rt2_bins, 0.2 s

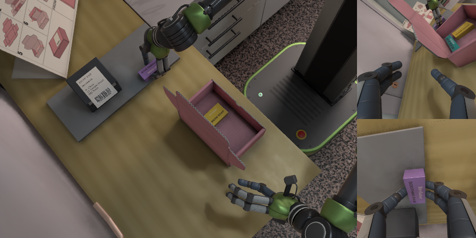R 573 -291 920, 35 -1 -94, 3 100 0, 33, tips 0 -26 145, 12 24 147, -12 25 147. L 639 167 1022, 39 -90 -21, -55 -5 -83, 59, tips 0 39 146, 12 -37 147, -12 -38 147. Base. Camera 773 222 1996, -13 -29 -95, -76 65 -9

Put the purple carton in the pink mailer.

0 121 136 153 128 128 130 223 128 134 126 128 125 127 128 124 127 128 128 128 128 128 128 136 128 128 128 128 128 128 128 128 128 128 128 128
